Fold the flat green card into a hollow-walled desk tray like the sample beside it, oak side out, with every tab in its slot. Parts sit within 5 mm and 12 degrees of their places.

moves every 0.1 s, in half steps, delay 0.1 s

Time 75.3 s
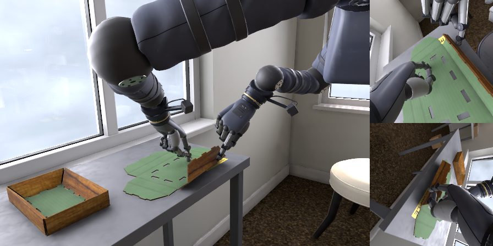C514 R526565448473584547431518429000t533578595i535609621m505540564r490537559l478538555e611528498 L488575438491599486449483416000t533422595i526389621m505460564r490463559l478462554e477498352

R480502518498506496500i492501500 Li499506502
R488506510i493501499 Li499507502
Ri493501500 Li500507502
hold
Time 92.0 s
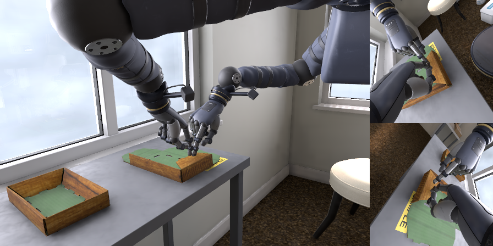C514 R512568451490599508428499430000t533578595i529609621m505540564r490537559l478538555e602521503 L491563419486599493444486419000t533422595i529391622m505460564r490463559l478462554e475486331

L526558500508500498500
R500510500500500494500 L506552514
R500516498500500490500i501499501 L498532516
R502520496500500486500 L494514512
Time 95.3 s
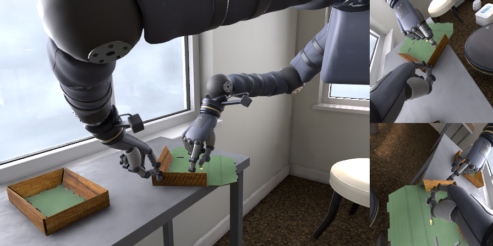C514 R508575431506600506429509430000t533578595i529610621m505540564r490537559l478538555e586526491 L467573401495600493443491418000t533422595i529390622m505460564r490463559l478462554e478488321

R442498510 L454500560
R458494514 L468496548
R476490514502500504500 L480490530
R504478514508500508500 L490474506498500504500
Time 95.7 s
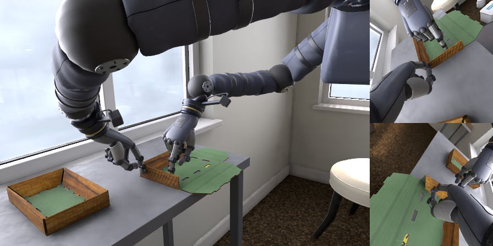C514 R495574432506600506429509430000t533578595i529610621m505540564r490537559l478538555e577524486 L456573413496600492443491418000t533422595i529390622m505460564r490463559l478462554e475491335

R532460518514500514500 L500458488494500506500e494466486
R566456521520500516500 L524456482490500504500
R592464523524502518500 L554464490486500500500
R600480517526502520500 L582480505484500496500
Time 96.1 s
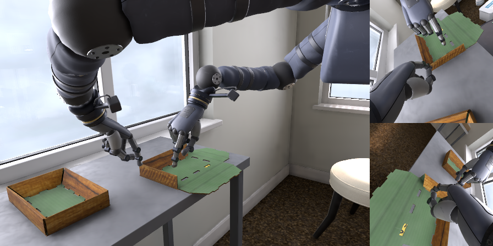C514 R501567436498599515428509431000t533578595i529610621m505540564r490537559l478538555e583522492 L456565412493599489443487419000t533422595i529390622m505460564r490463559l478462554e475486334

R596494507524500520500 L596494517486502494500
R586502497520500518500 L604504525488502494500e494494528
R576504493518500516500 L604508533490500494500e494496536
R572506489518498518500 L604510533490500494500e496504542
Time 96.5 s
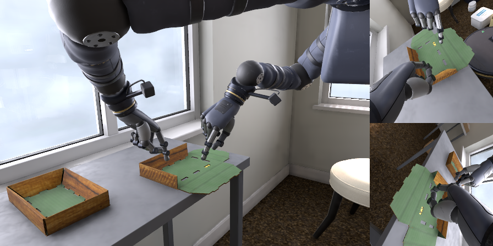C514 R520565439483593532426509433000t533578595i529610621m505540564r490537559l478538555e599525499 L475563414496598479442480421000t533422595i529390622m505460564r490463559l478462554e474483335

R572510487518498520500 L602512531490500494500e498508546
R572518487514496522500 L592518525492500492500e500512546
R568526487512494526500 L580520521492500492500
R558538488506490528500 L564524512494500494500
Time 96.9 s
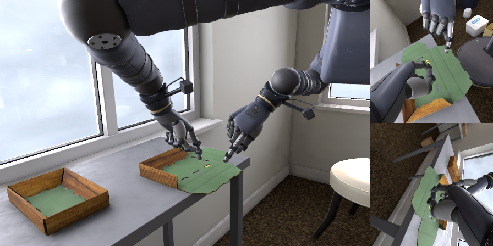C514 R535566437469586542426506433000t533578595i529610621m505540564r490537559l478538555e614528498 L497566421500596472441477422000t533422595i529390622m505460564r490463559l478462554e473484345

R548546490502484530500e590490503 L552528506494500494500
R532536494500486522500 L532522502
R514516496
hold
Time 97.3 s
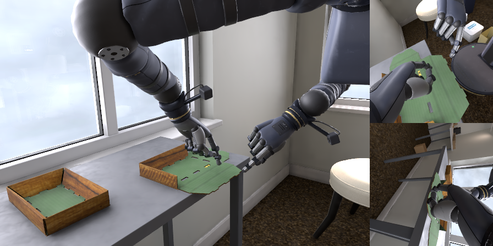C514 R545574434450577540432494427000t533578595i529610621m505540564r490537559l478538555e632528498 L508571422504594467440476424000t533422595i529390622m505460564r490463559l478462554e474488351

hold
hold
hold
R500498500
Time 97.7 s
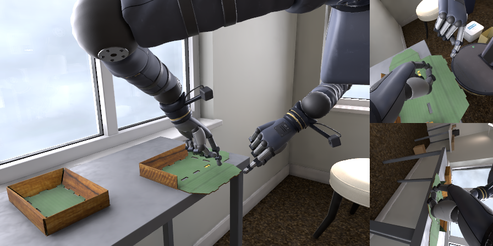C514 R545575434449577539433493426000t533578595i529610621m505540564r490537559l478538555e632528498 L508571422504595468440476423000t533422595i529390622m505460564r490463559l478462554e474488351

R502496498
hold
R502500498
hold
